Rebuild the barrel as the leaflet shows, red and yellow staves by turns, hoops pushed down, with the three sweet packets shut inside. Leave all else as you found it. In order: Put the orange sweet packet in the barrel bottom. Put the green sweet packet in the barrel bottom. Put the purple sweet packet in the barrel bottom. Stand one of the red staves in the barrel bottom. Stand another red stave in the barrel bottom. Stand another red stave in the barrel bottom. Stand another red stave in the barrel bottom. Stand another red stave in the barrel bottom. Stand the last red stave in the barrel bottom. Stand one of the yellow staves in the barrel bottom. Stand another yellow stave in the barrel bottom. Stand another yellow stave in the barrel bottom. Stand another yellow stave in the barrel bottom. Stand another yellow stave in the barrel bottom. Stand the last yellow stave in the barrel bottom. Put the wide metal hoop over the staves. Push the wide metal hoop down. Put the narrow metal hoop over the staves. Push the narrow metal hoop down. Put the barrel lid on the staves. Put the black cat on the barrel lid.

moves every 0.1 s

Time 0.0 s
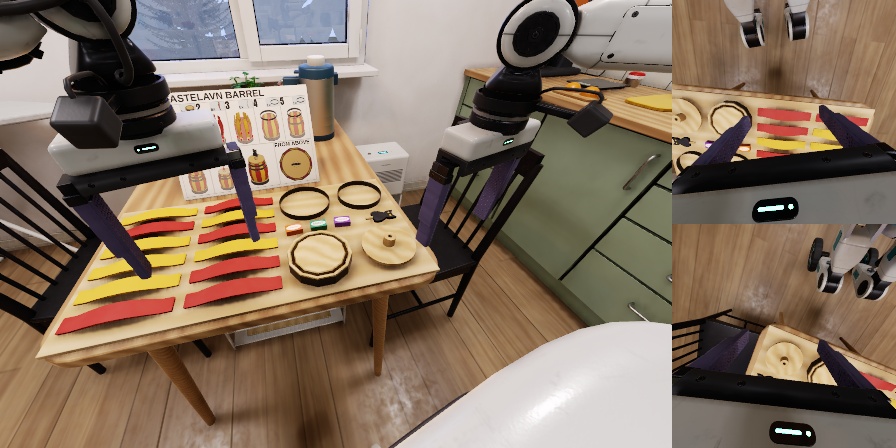C541 R553571327500600500412500452128e618504288 L457563305500600500412500452128e409507248 E471541

hold
R500498500 L500498500
R500492500e500492500 L500492500e500492500
R500484500e500483500 L500483500e500483500
R500477500e500478500 L500477500e500478500
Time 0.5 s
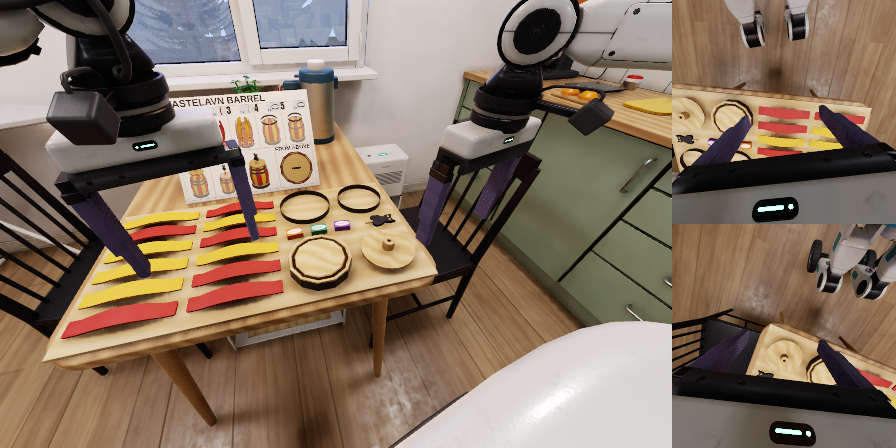C541 R553570327500600500412500452128e618505288 L457562305500600500412500452128e409508248 E471541

R500474500e500477499 L500474500e501477500
R500477500e500478499 L500477500e501478500
R500480500e500480500 L500480500e500480500
R500480500e500480500 L500481500e500480500
R500480500e500480500 L500480500e500480500
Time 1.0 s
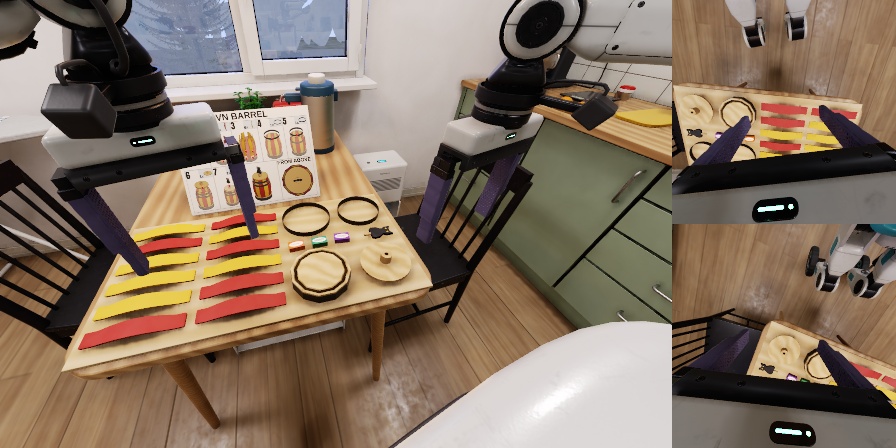C541 R553569327500600500412500452128e618505288 L457562305500600500412500452128e410507248 E471541

R500480500e500480500 L500480500e500480500
R500484500e501482501 L500484500e499482500
R500491500e501487501 L500491500e499487501
hold
hold
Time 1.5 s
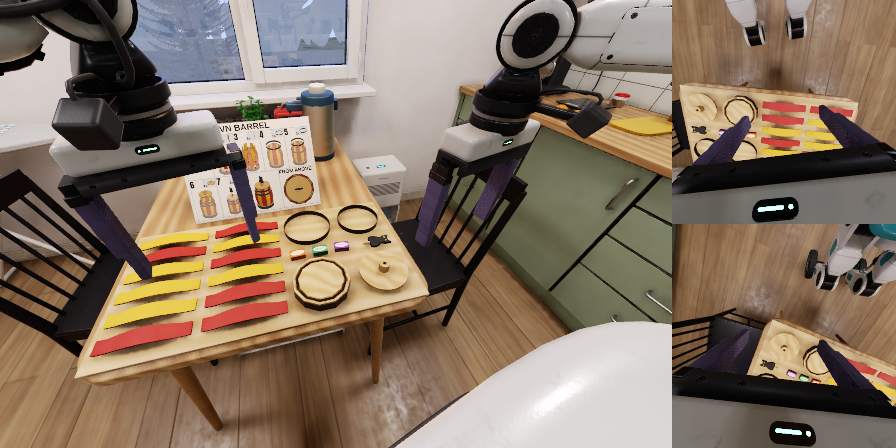C541 R553571327500600500412500452128e618504288 L457563305500600500412500452128e409507248 E471541

hold
hold
hold
B504500497
B514500488
B528499477
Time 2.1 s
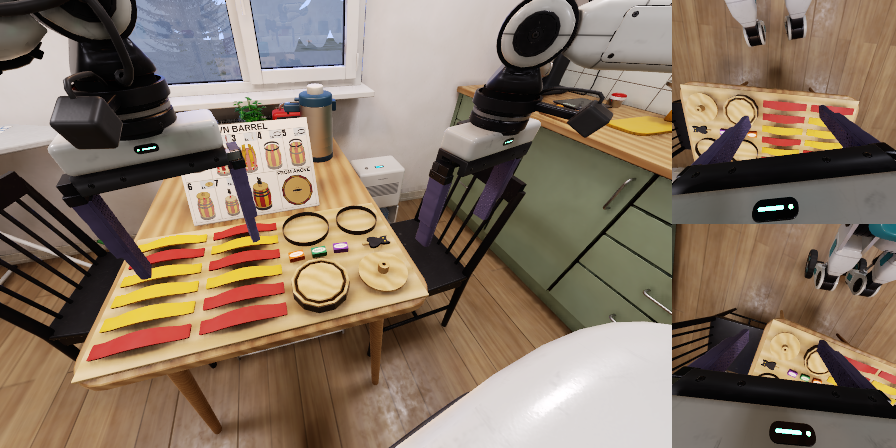C540 R553570327500600500412500452128e618505289 L457563305500600500412500452128e409507249 E471541

R500501502 B541499466
L500501503 B551498458
B556498453
B557498453
R501500500 B554498456
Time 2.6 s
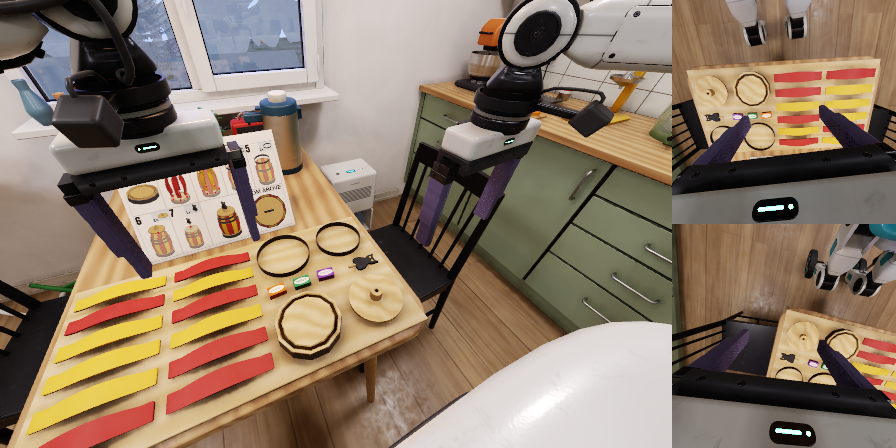C541 R553571327500600500412500452128e618505288 L458563305500600500412500452128e410507248 E471541

B546498461
B535498470
L501499498 B521499482
R499499499 B508500493
hold
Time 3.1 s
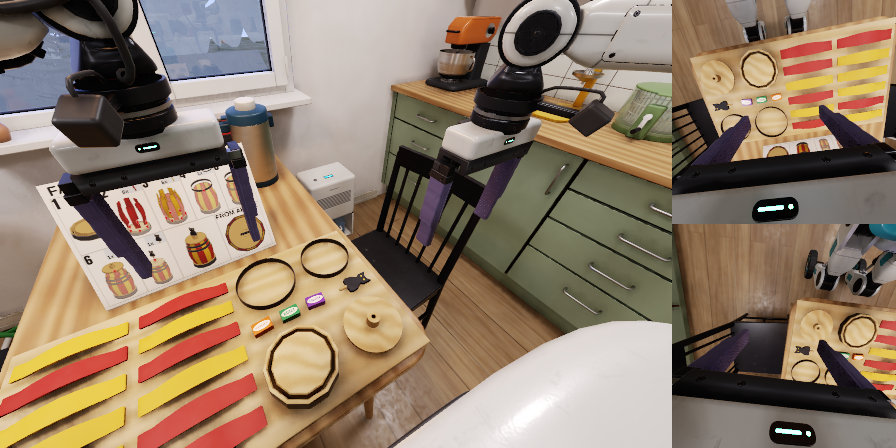C541 R553571327500600500412500452128e618504288 L458563305500600499412500452128e410507248 E471541

hold
hold
hold
L499500500
hold
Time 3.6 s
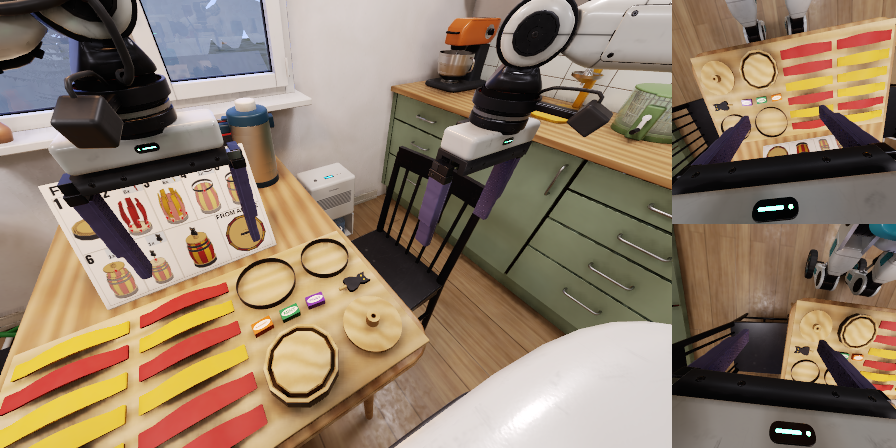C541 R553571327500600500412500452128e618504288 L457563305500600500412500452128e409507248 E471541

hold
hold
E510503
E536510
E567518
E590524
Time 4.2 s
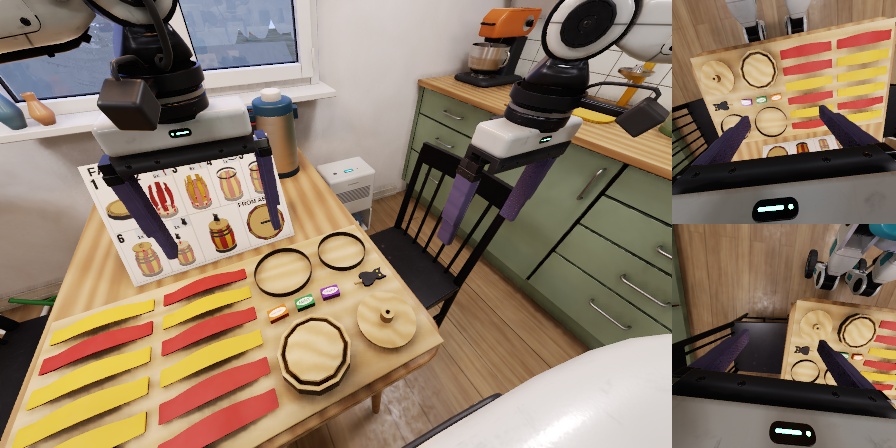C543 R566570320500600500407500463128e625503274 L468562311500600500407500463128e413506261 E479543

E593525
E575520
hold
hold
hold
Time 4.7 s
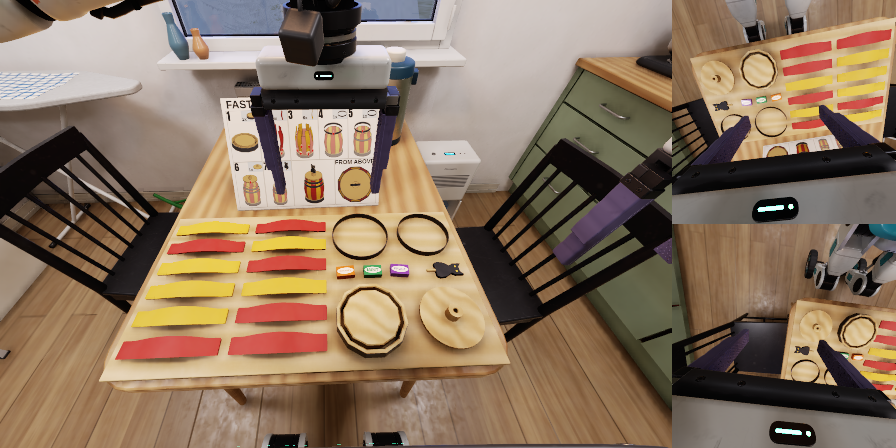C548 R595567293500600500400500499128e634501229 L501560319500600500400500499128e431504292 E500549

hold
hold
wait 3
R500501502501500500500
R501502505502499500500
R501503509504499500500
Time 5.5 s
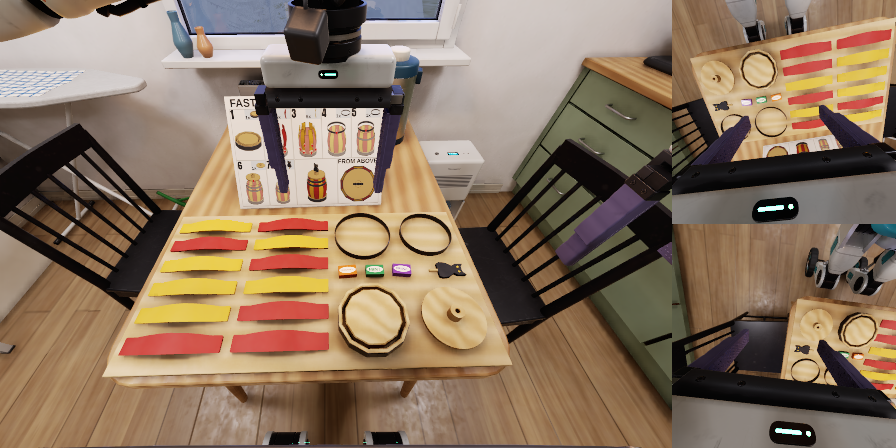C548 R596568294500600501400500499128e635501228 L501560319500600500400500499128e432504292 E500549

R501503514507499500500
R502504518508498499500e501501498
R502505522510497499500e501501498
R501504525512496499500e503505497
R501503529514495500500e503508497
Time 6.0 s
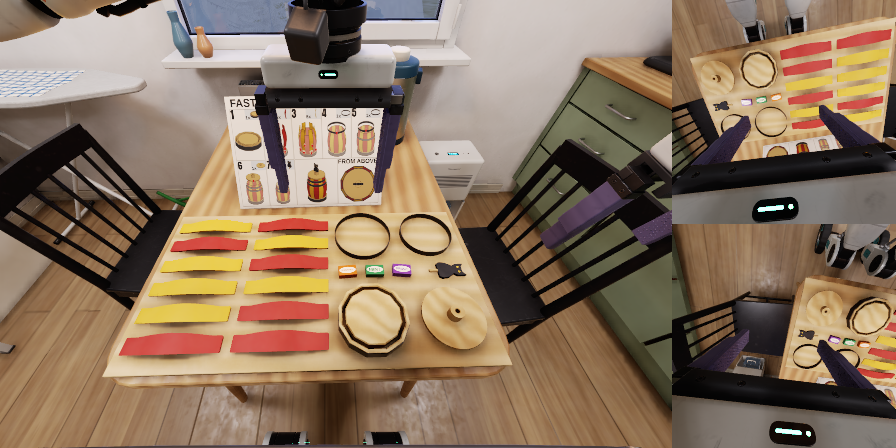C548 R597570304501598518400502494128e635503228 L501560319500600500400500499128e432504292 E500549

R500501532516494500500e503509497
R498499535518492499500e504510497
R495496537520491498500e504510497
R492493538521490498500e505513497
R488489538522488498500e505513497
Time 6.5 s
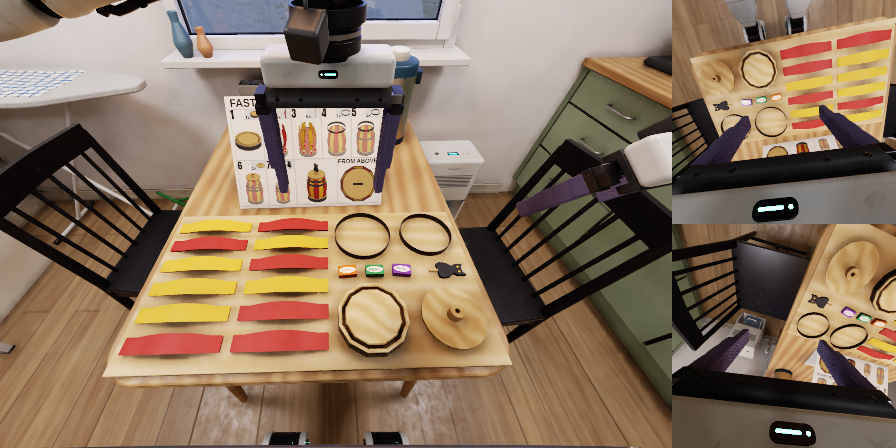C548 R595569324497586550402508480128e637508226 L501560319500600500400500499128e432504292 E500549

R483485536523486498500e505514497
R477480533525483498500e504514497
R470476529526481498500e504515497
R463472523527479497500e504516498
R457468516528477496500e504517499
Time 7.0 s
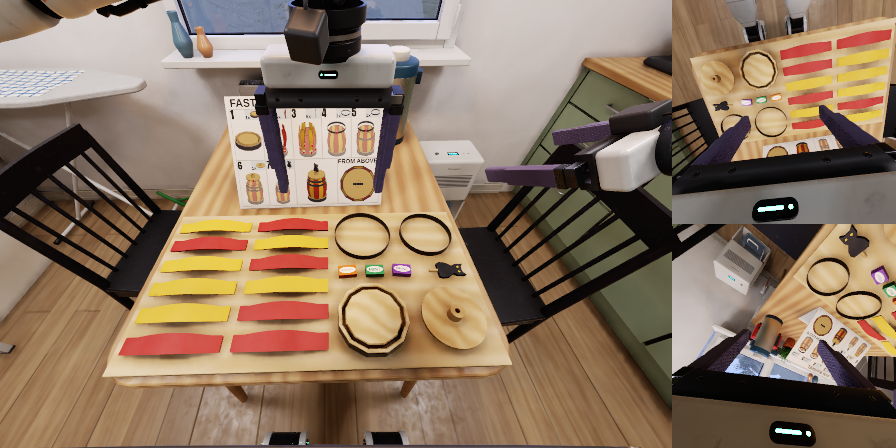C548 R581557341477555580414528457128e639515225 L501560319500600500400500499128e432504292 E500549

R459464508529476492500e503516498
R471463505530479485500e503512496
R485463505530483477500e502508496
R493465503530486472500e500506497
R494467501530488470500e501506496
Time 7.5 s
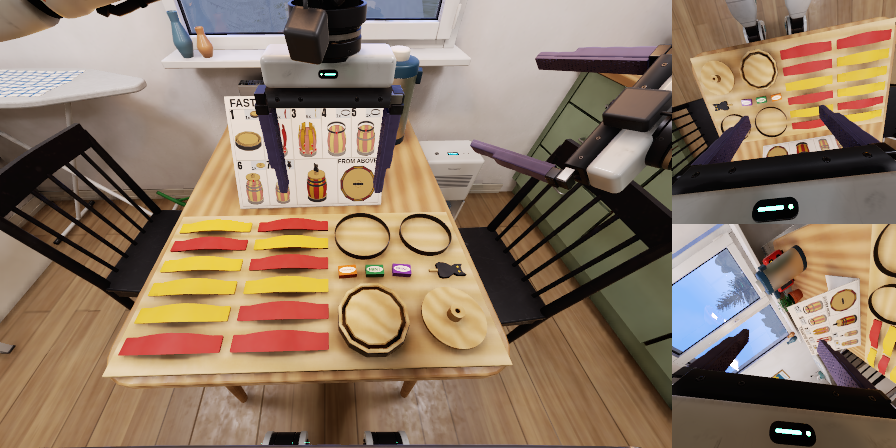C548 R567538344457520588452577459128e640520224 L501560319500600500400500499128e432504292 E500549

R491471497530488469500e501508497
R488476493530488468500e501506496
R486482490529488467500e501507497
R486488488528488465500
R485494487528489464500
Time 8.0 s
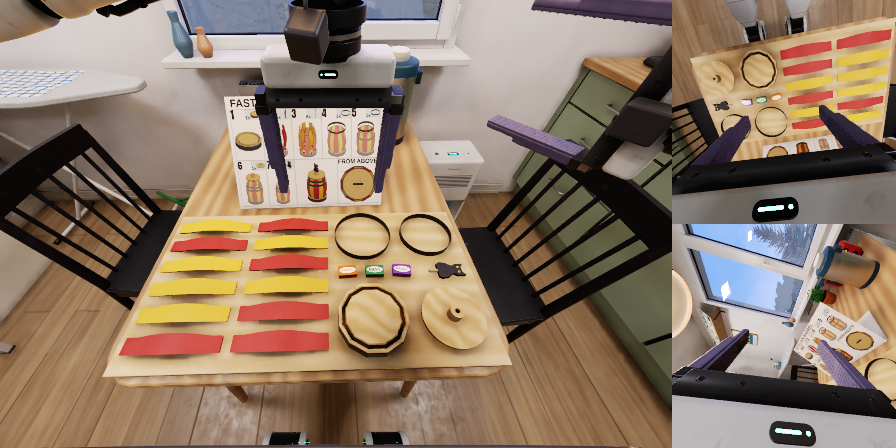C548 R560526339442503582517598509128e641523221 L501560319500600500400500499128e432504292 E500549

R484502486527488464500
R480508483525484465500e501512504
R475517480522480468500e502519509
R472526479517476471500
R474532479512475474500
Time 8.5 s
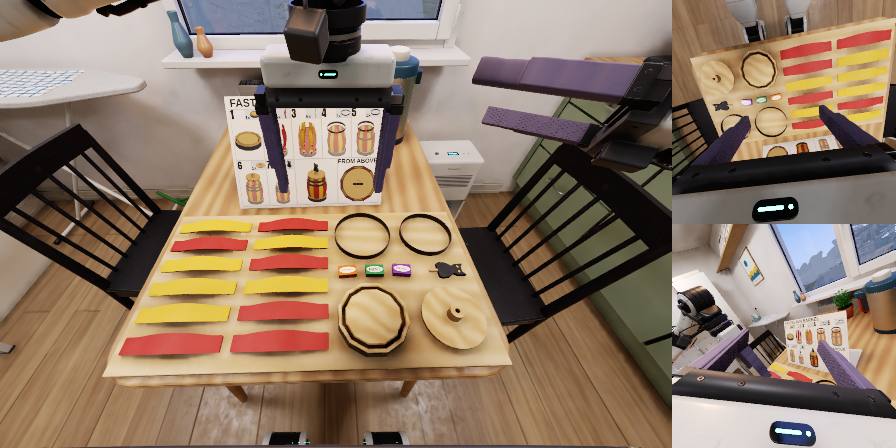C548 R548532329421512560555556561128e641530225 L501560319500600500400500499128e432504292 E500549

R480538480509476475500
R487542481508477475500e497516525 Le500500500
R494544483507478474500e496510525
R501543486506480473500e494509527
R507544489505481473500e493510527
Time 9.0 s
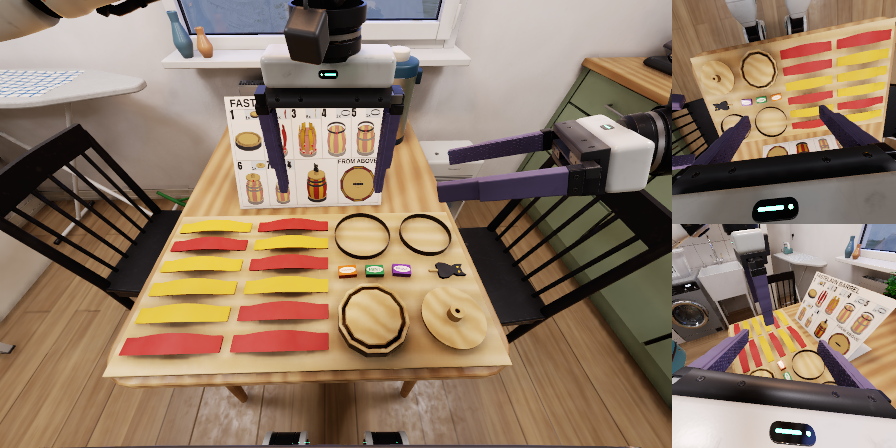C548 R542556319416547528541519589128e639539239 L501560319500600500400500499128e432504292 E500549

R513541493504482474500e493505526
R519538496503484474500
R523533498502486474500
R526528499501487475500
R528522501501488477500
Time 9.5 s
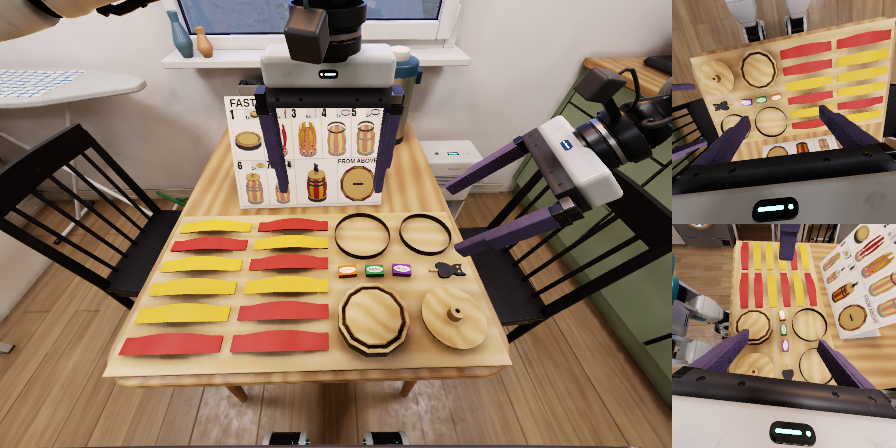C548 R553575317443581510515499599128e635541252 L501560319500600500400500499128e432504292 E500549

R528517503500490478500
R528513503500491479500
R527508503500493480500
R526504503499494482500
R524501504499495484500
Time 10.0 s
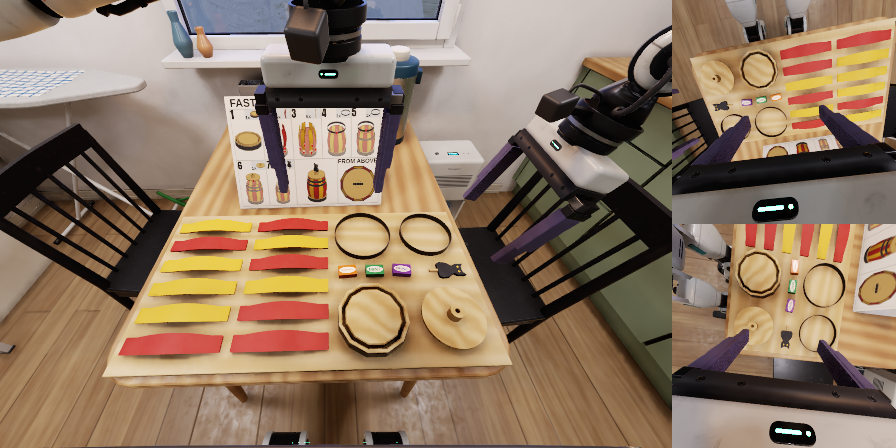C548 R569582319476597503498497600128e630539262 L501560319500600500400500499128e432504292 E500549

R521500504499496486500
R517498503499497488500
R514497502499498490500
R511497501499498492500
R509498501499499495500
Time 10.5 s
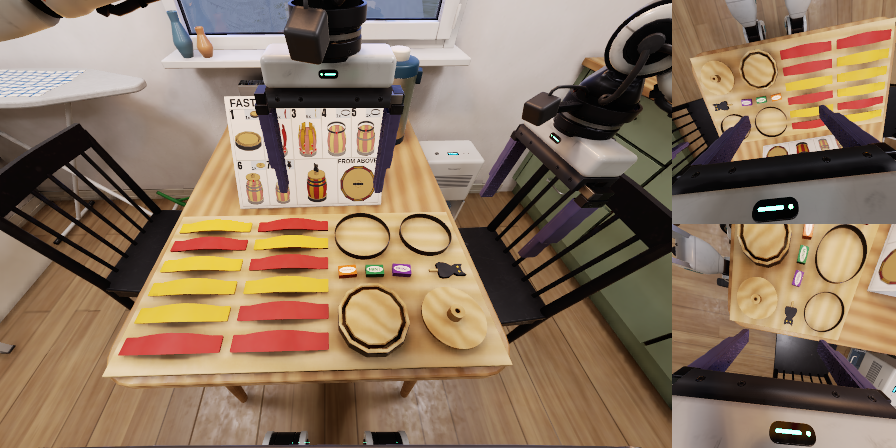C548 R578581321497600500491500600128e627537267 L501560319500600500400500499128e432504292 E500549

R505499501500500497500
hold
hold
hold
R488506500500500500460e499493502 L494505496499495499460
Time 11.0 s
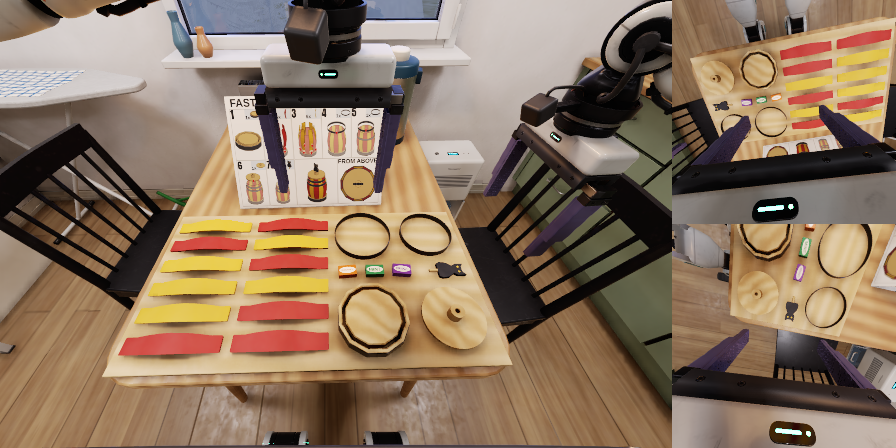C548 R579580321500600500491500600128e626537268 L501560319500600500400500499128e432504292 E500549

R475514501500500500460e493493510 L488511491498489498460
R465519501500499500460 L482517488498486497460
R460522501 L480519486497483497500
R457523502500500500460 L480518485496482497460
R456525501500500500460 L479519484496482497460
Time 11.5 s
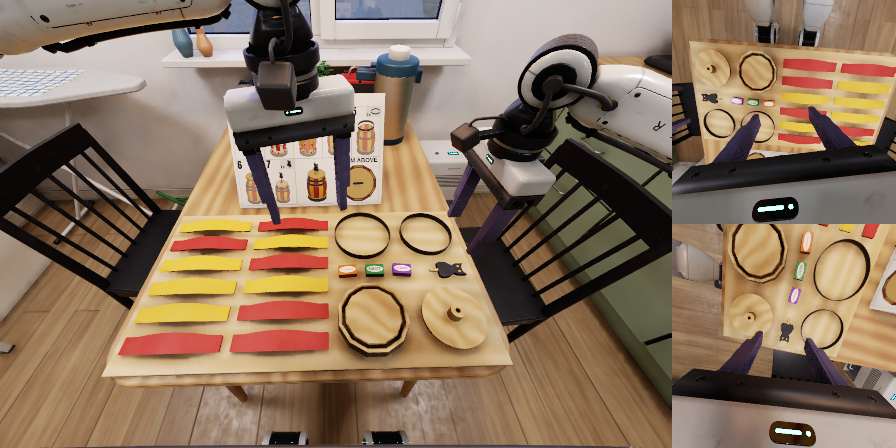C548 R560590322501600500491500600069e618538277 L492568312506600497404504471082e417508290 E500549

R456524502500500501467 L479520484496482497468
R457524502 L480520485496482497500
R457524501 L480519485496482497500
R457524501 L479519486497482497500e469508484
R456524502 L479519486497483497500
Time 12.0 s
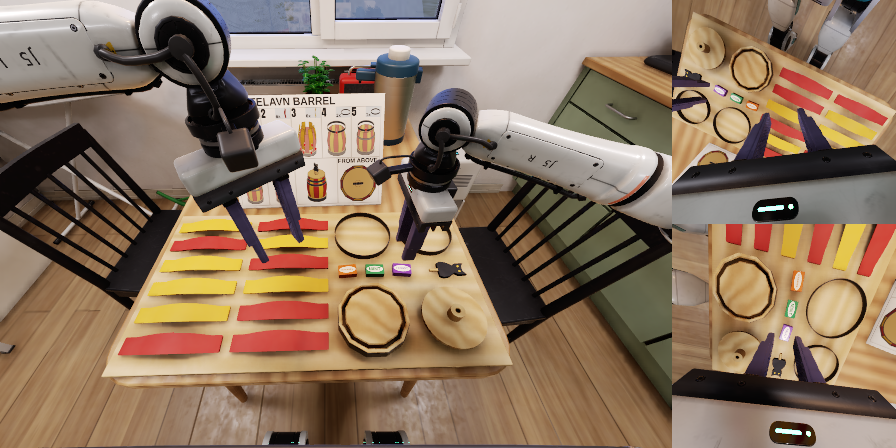C548 R536604322500600499491501600036e602545288 L480579304514599494421507439050e400514283 E500549

R456524502 L479519485496483497500
R457524501 L479520485496482497500
R459523501 L479519486497482497500
R466518501 L480519486497482497500
R475513501 L480519486497482497500
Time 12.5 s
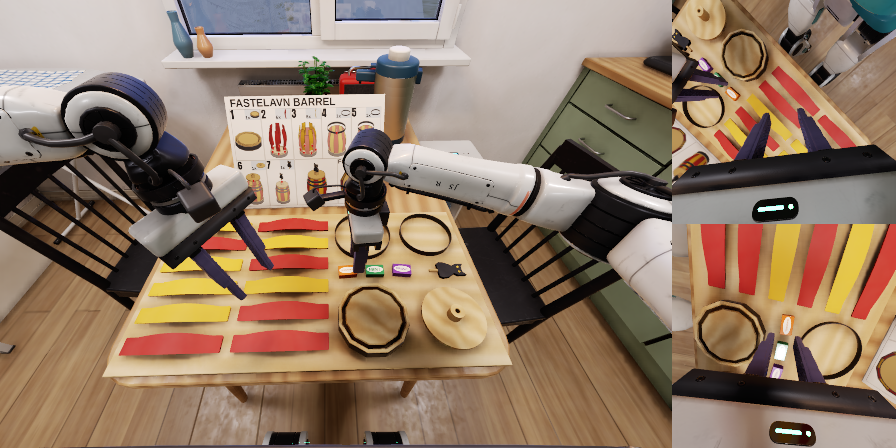C548 R513617323500600499491501600036e583551295 L469591296522597494447507416050e385522271 E500549

R487507501 L480519486497482497500
R496502500 L479519486497482497500
L479519486496483497500
L479519486496483497500
L479519486497482497500
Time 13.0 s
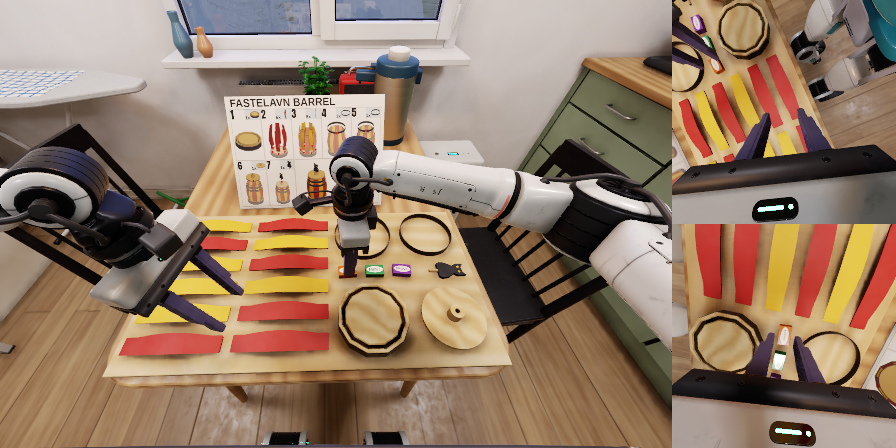C548 R510619323500600500491500600036e580552295 L457601288530595497479503402050e372529252 E500549

L480519486497483497500
L483516489498486498500
L487511492498489498500
L493506496499494499500
L498502499
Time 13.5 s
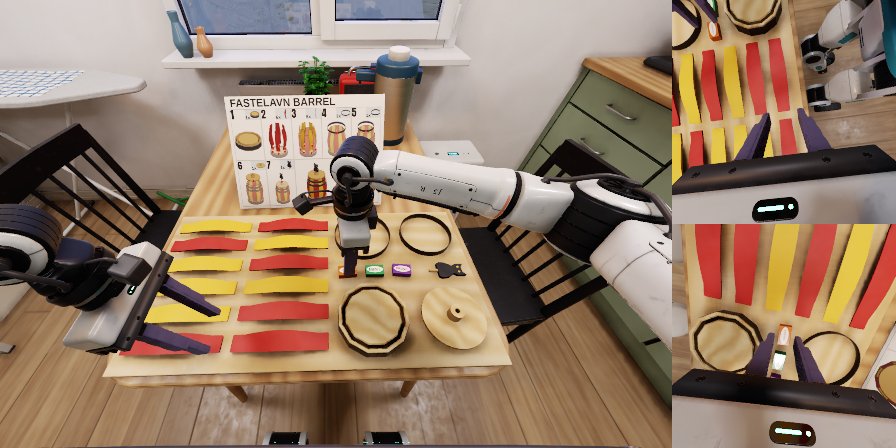C548 R510619323500600500491500600036e580552295 L449609282535594501503500400050e367533236 E500549

hold
hold
R500510501
R500520501501499499500
R500523501
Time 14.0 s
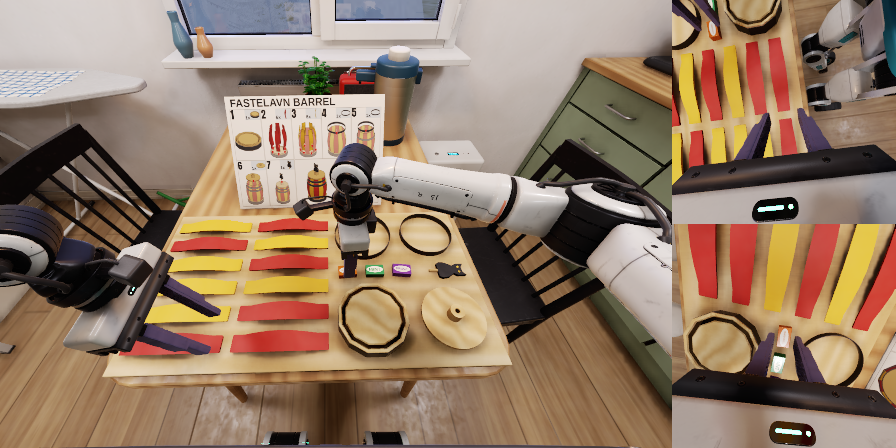C548 R510623323500600500490500600036e579554295 L449609282534594501503500400050e367533237 E500549

R500520501500499500500
R500511501
R501504500
hold
R500500500500500500481
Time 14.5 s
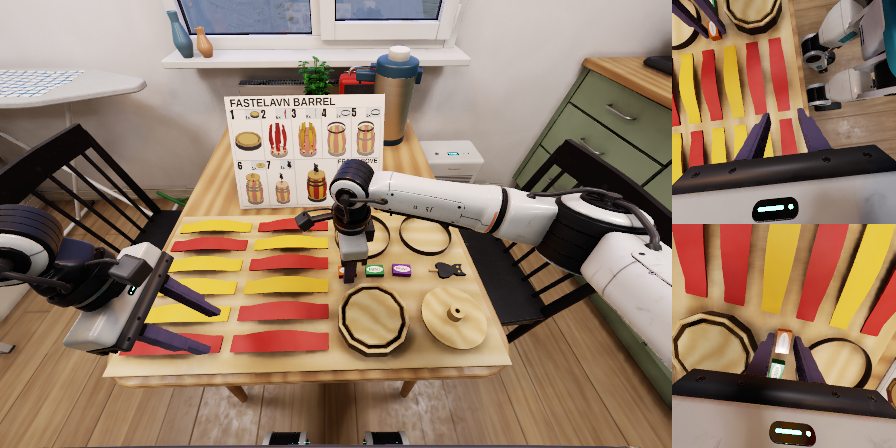C548 R510629323500600500489500599036e579556294 L449609282534594501503500400050e367533237 E500549

hold
hold
hold
hold
hold
R500497500
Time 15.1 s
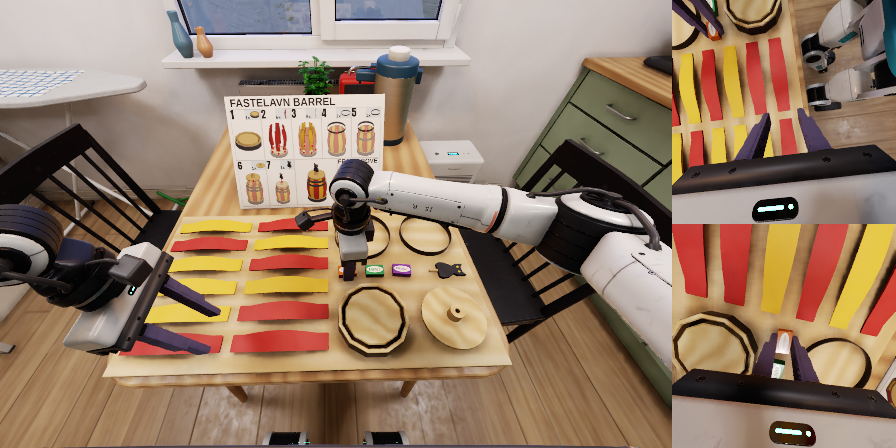C548 R510629323500600500489500599025e579556294 L449609282534594501503500400050e367533237 E500549

R500485500
R501472498
R504466488
R509468476
R513481464
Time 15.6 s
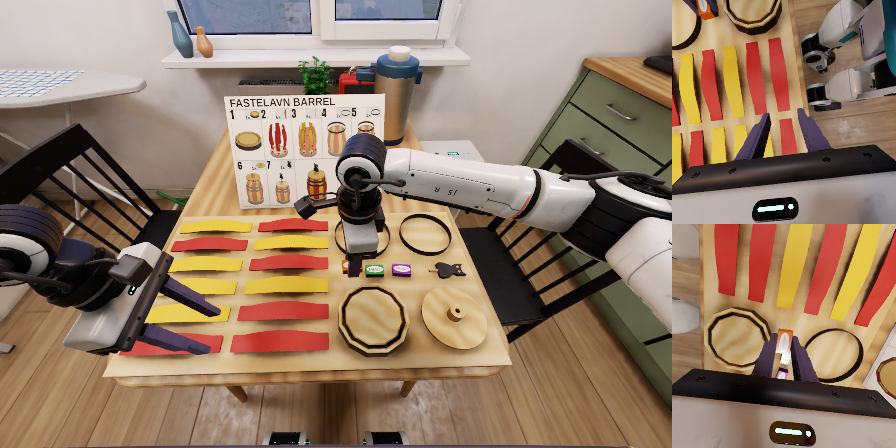C548 R512614316500600501489499599025e583550295 L449609282534594501503500400050e367533237 E500549

R516495454
R518501450
R518502451
R516506457
R513511465
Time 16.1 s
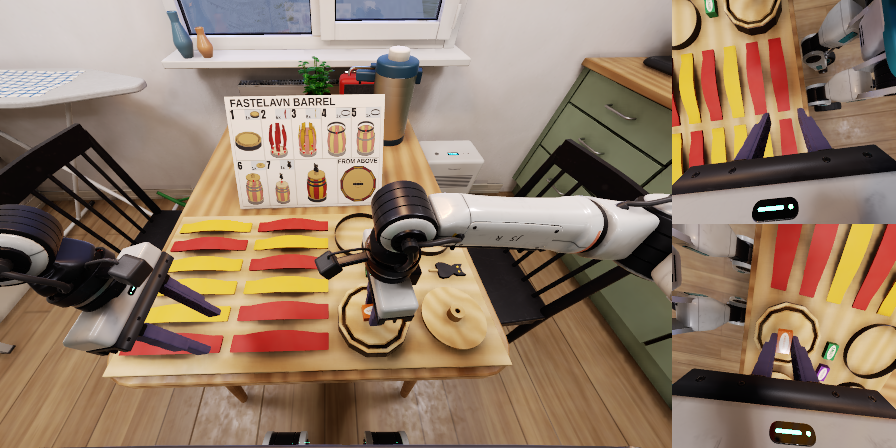C548 R522615291500600501489499599025e596553290 L449609282534594501503500400050e367533237 E500549

R507517480
R502520493
R500513499
R500505500
hold
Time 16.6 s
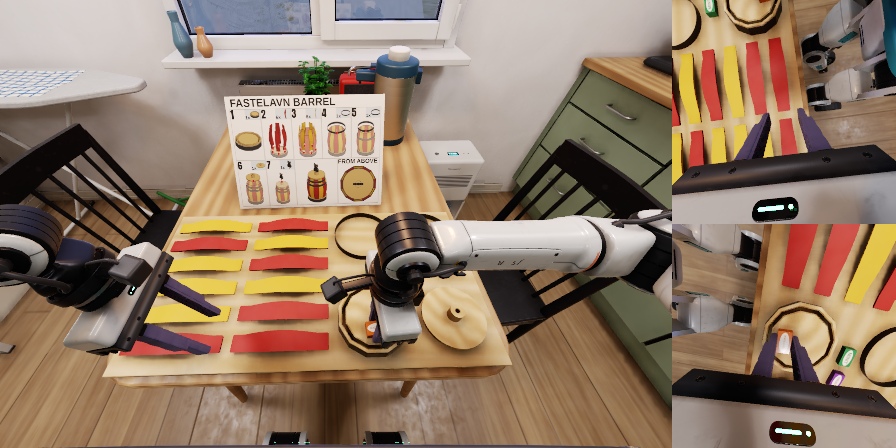C548 R523622288500600500489500599025e598557288 L449609282534594501503500400050e367533237 E500549

hold
R500500500500500500511
hold
hold
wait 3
R500498501
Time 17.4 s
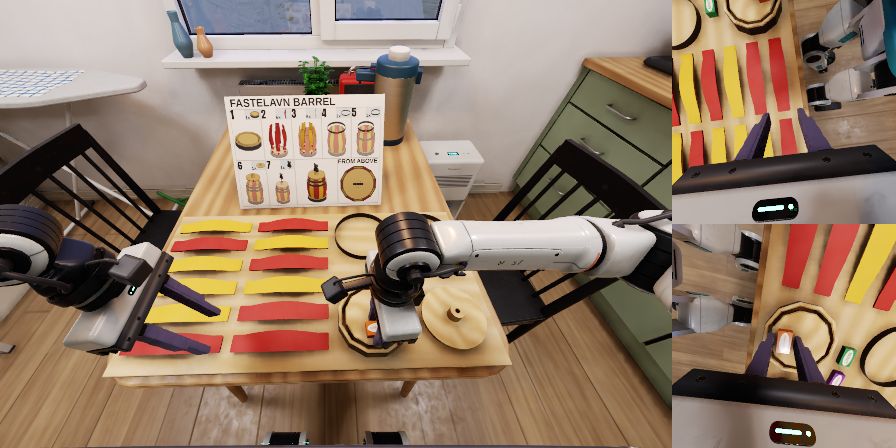C548 R523622288500600500489500599036e598557287 L449609282534594501503500400050e367533237 E500549

R500488501
R500479505
R501483520500502500500
R503491537500503500500
R505498544500503500500
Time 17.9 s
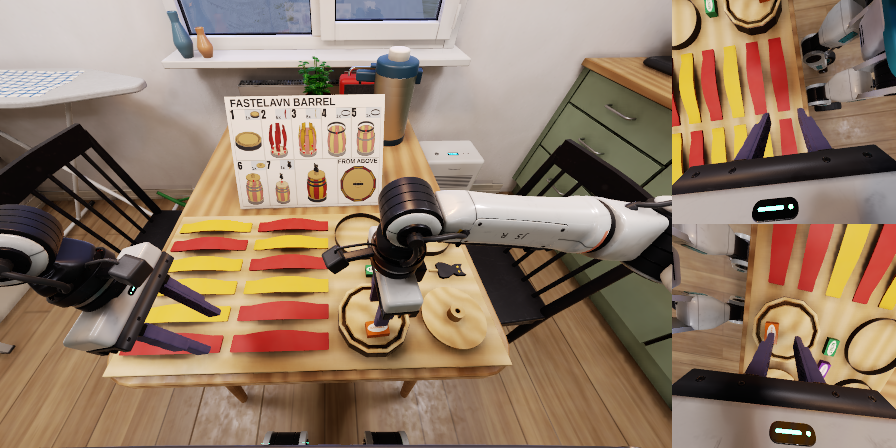C548 R523614297500600500492500600036e598552289 L449609282534594501503500400050e367533237 E500549

R504502546500503500500
R504507546501504500500
R504510544501504500500
R503510535
R502508525501501500500
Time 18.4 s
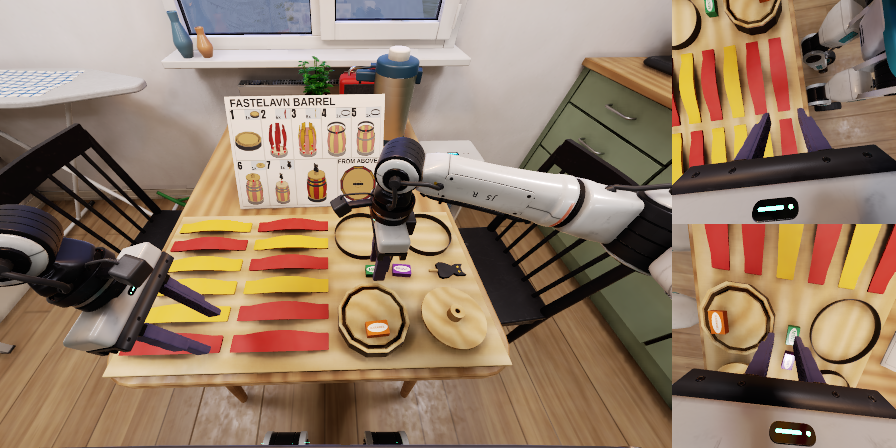C548 R526618320500600499498501600036e594551291 L449609282534594501503500400050e367533237 E500549

R501505514
R500502504501501500500
hold
hold
R500510500
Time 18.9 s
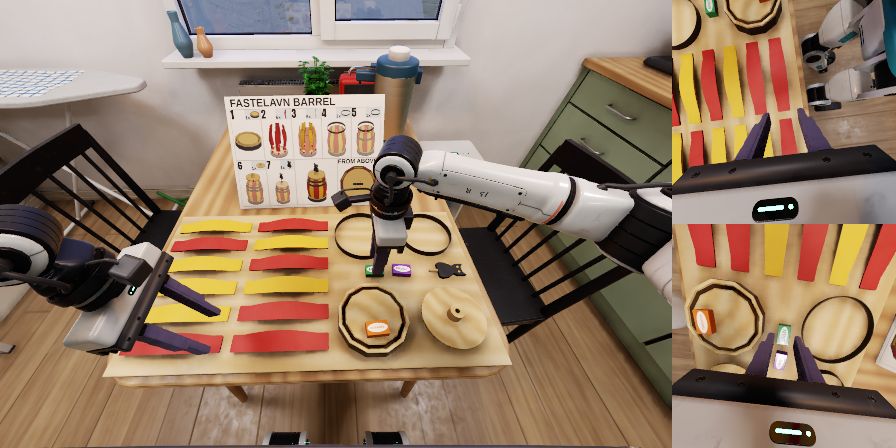C548 R526619324500600500499500600036e593552291 L449609282534594501503500400050e367533237 E500549

R500520500500499501500
R499523500
R500519500500499500500
R499511499
R500504501
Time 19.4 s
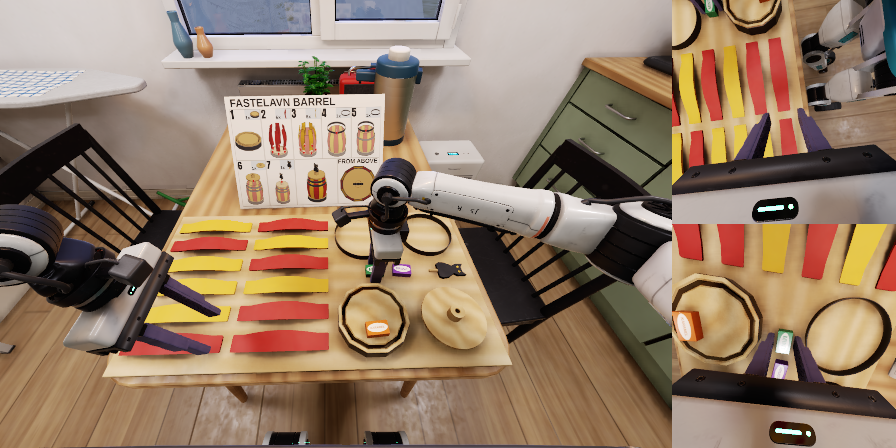C548 R526629324500600500497500600036e593556290 L449609282534594501503500400050e367533237 E500549

hold
R500500500500500500481
hold
hold
hold
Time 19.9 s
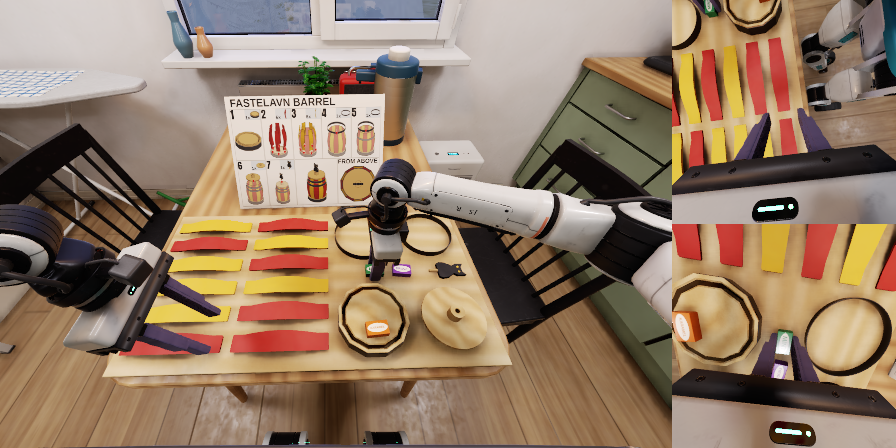C548 R526629324500600500497500600025e593556290 L449609282534594501503500400050e367533237 E500549

hold
hold
R500497500
R500486500500504500500
R500475499500508500500
R501469496500511500500
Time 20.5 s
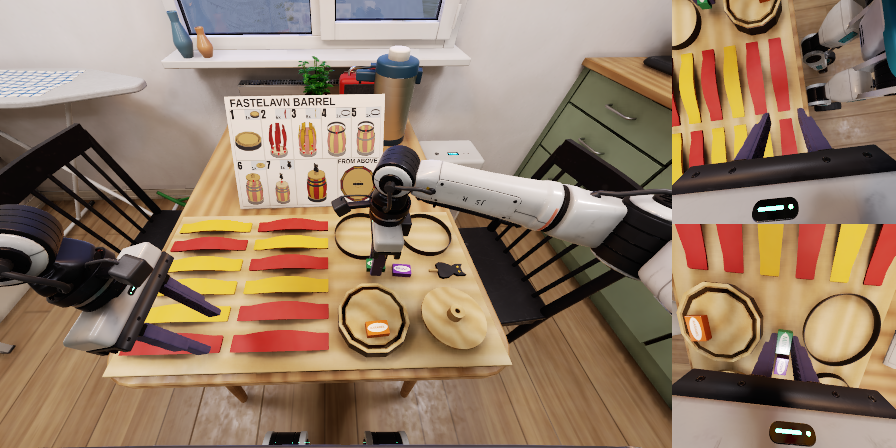C548 R525621323500600500506500600025e593554291 L449609282534594501503500400050e367533237 E500549

R501470493500515500500
R501480489500517500500
R501490485499517500500
R502497483499517500500
R502500483500517500500
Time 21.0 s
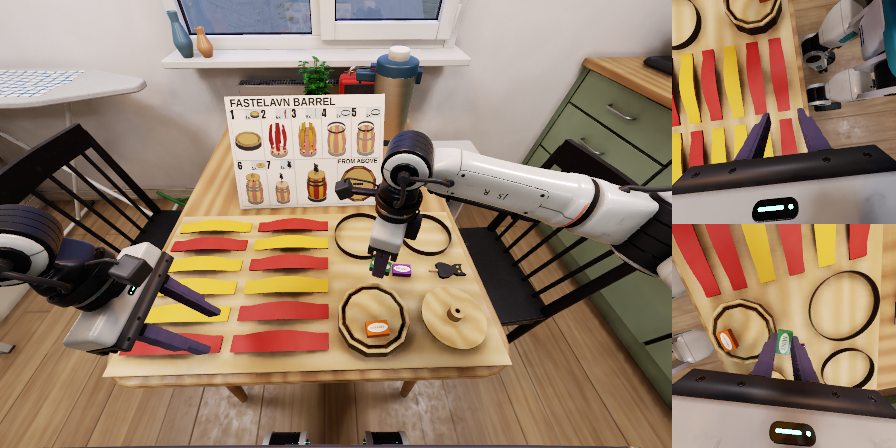C548 R526614316499600500537500593025e597551290 L449609282534594501503500400050e367533237 E500549

R502500482500517500500
R502500482499517500500
R501501482499517500500
R501501482499517500500
R502501482500517500500
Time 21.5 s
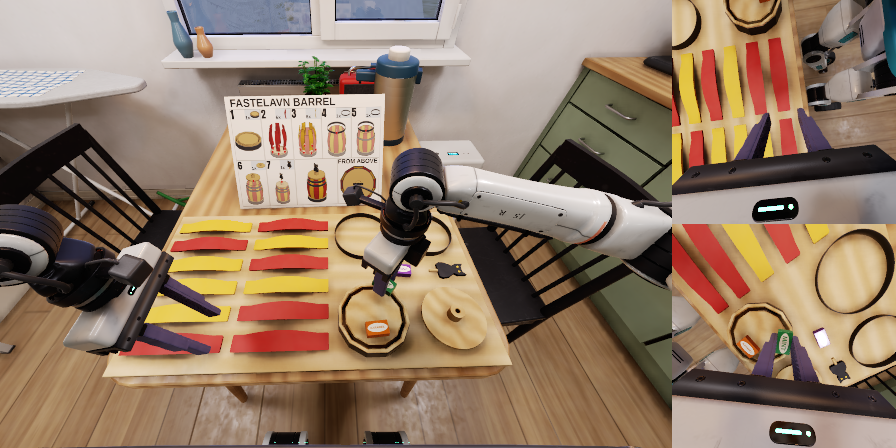C548 R527614306499600500566500575025e600554287 L449609282534594501503500400050e367533237 E500549

R502501483500517500500
R501505486499514500500
R501511489499511500500
R501516493500507500500
R500518497
